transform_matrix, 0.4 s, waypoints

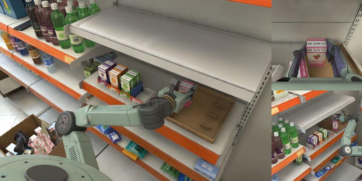R 688 -215 895, 88 -42 -23, -43 -90 0, 51. Base. Camera 70 -172 1417, 72 19 -67, 22 -97 -4
matrix: 0.210 -0.427 0.879 0.688 -0.101 -0.904 -0.415 -0.215 0.972 -0.001 -0.233 0.895; gripper: 0.051
base: 0.000 0.000 0.000

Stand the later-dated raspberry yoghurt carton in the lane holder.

matrix: 0.240 -0.423 0.874 0.734 -0.114 -0.906 -0.407 -0.062 0.964 -0.002 -0.265 0.912; gripper: 0.049
